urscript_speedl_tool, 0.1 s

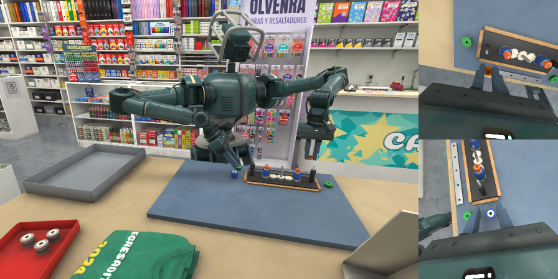R 102 369 746, 63 77 -14, -21 -1 -98, 36. L 377 334 728, 0 100 0, -98 0 21, 17. Base. Camera 454, 0 35 94, 100 -1 0

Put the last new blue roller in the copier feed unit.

speedl(in_tool([-0.025, 0.001, 0.020, 0.03, 0.02, 0.02]), a=5) # right
rq_move(172) # right
speedl(in_tool([0.000, 0.000, 0.000, 0.00, 0.00, 0.00]), a=5) # left
rq_move(255) # left
set_base([0.000, 0.000, 0.00])
